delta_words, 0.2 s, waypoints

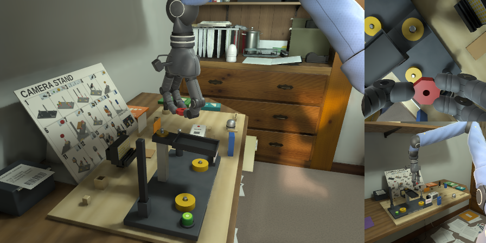R 2 261 674, 1 100 1, -55 -1 84, 23, tips 0 -24 158, 15 21 160, -15 21 160. Base. Camera 461, 0 39 92, 100 0 0

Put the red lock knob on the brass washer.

R left 30 up 5 near 36 tipnear 1 ccw 9 close 15t500511495i500491496m500489495 B500500500
